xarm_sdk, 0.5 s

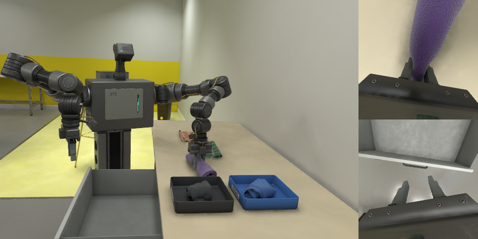R 483 -328 966, 0 0 -100, 100 0 0, 50. L 503 269 840, 0 0 -100, 21 98 0, 26. Base. Camera 1662 -484 1385, -86 47 -22, 47 88 5
right.set_servo_cartesian([483.1, -327.8, 966.1, 179.9, -0.1, 90.1])
right.set_gripper_position(385)
left.set_servo_cartesian([503.0, 268.9, 840.2, -179.9, 0.0, 167.7])
left.set_gripper_position(204)
base.move(0.0, 0.0, 0.0)

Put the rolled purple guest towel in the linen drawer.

right.set_servo_cartesian([483.0, -327.7, 966.2, 179.9, -0.1, 90.1])
left.set_servo_cartesian([501.0, 263.6, 882.8, -179.9, 0.0, 167.7])
left.set_gripper_position(181)
